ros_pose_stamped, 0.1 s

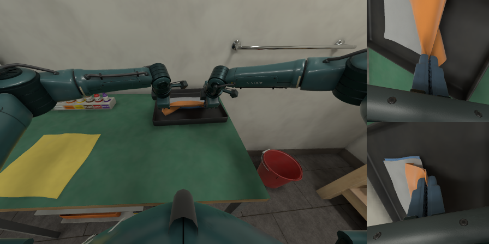R 628 -114 63, 53 3 -84, -84 -7 -54, 3. L 606 83 76, 53 3 -85, -85 -6 -53, 2. Base. Head 0 41. Camera 113 0 399, 75 0 -66, 0 -100 0
right_pose: {position: {x: 0.6284, y: -0.1139, z: 0.0634}, orientation: {x: -0.704, y: 0.653, z: -0.193, w: 0.201}}
right_gripper: {position: 0.0026}
left_pose: {position: {x: 0.6057, y: 0.0828, z: 0.0765}, orientation: {x: -0.703, y: 0.655, z: -0.190, w: 0.201}}
left_gripper: {position: 0.0018}
base: {forward: 0.0000, left: 0.0000, turn_left: 0.000}
head: {pan: 0.000, tilt: 0.722}

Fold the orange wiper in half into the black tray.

right_pose: {position: {x: 0.6177, y: -0.1158, z: 0.0521}, orientation: {x: -0.704, y: 0.658, z: -0.189, w: 0.190}}
right_gripper: {position: 0.0000}
left_pose: {position: {x: 0.5954, y: 0.0851, z: 0.0648}, orientation: {x: -0.707, y: 0.655, z: -0.180, w: 0.200}}
left_gripper: {position: 0.0000}
base: {forward: 0.0000, left: 0.0002, turn_left: 0.000}
head: {pan: 0.001, tilt: 0.723}
